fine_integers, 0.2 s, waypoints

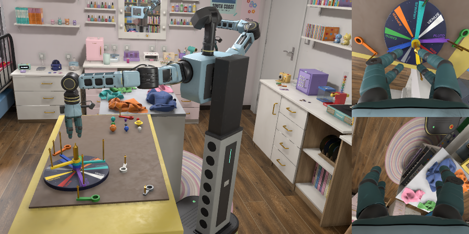R 353 -443 371, 0 0 -100, 0 100 0, 112, tips 19 -66 131, 19 66 131, -19 66 131, -19 -66 131. L 150 744 193, 0 1 -100, -93 38 1, 28, tips 19 22 131, 19 -23 131, -19 -23 131, -19 22 131. Base. Camera -991 1397 766, 62 -70 -36, -74 -67 5
35306,-44311,37088,-1,31394,-29,11170,1858,-6586,13115,1857,6570,13121,-1857,6570,13121,-1857,-6570,13121,14952,74409,19344,-17508,26065,120,2832,1854,2201,13112,1857,-2251,13103,-1857,-2266,13105,-1857,2246,13085,0,0,0

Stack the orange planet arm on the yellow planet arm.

35341,-44289,37110,1,31393,-24,11170,1858,-6583,13116,1857,6567,13123,-1857,6567,13123,-1857,-6567,13123,18342,73203,20116,-12361,28927,47,2802,1854,2195,13114,1857,-2242,13108,-1857,-2256,13111,-1857,2254,13079,3,-11,-4
